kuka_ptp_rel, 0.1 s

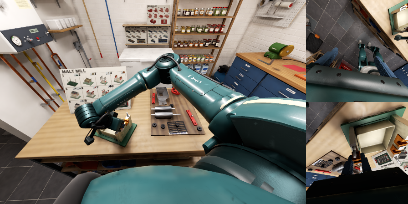R joints 91 11 -108 101 -109 95 -36, 439 -58 127, 29 -37 -88, 79 62 1, 23. L joints 128 70 -93 127 121 -108 62, 298 272 368, 0 0 -100, 0 -100 0, 110. Torso joints 485. Base. Head -32 43. Camera 100 -44 558, 62 -39 -68, -53 -85 0

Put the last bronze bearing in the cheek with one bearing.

R: PTP_REL {A1 0.01, A2 -0.24, A3 -0.08, A4 -0.06, A5 0.03, A6 0.25, A7 0.10}
R: GRIP(0.0)
L: PTP_REL {A1 0.01, A2 0.05, A3 0.01, A4 0.03, A5 0.01, A6 -0.02, A7 -0.01}
